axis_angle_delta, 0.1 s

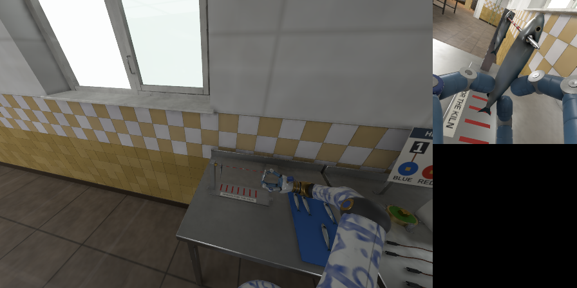R 602 82 1012, 2 100 3, 100 -2 -8, 18, tips 0 -20 132, 12 8 131, -14 8 132. Base. Camera 26 174 1578, 81 21 -54, 25 -97 0

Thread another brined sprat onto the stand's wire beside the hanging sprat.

position: -0.1 3.8 -0.1; rotation: -0.91 0.31 -0.28 0.1; gripper: 0.3; thumb: 0.0 0.6 -0.4; index: -0.1 -0.6 -0.3; middle: 0.0 -0.4 -0.1
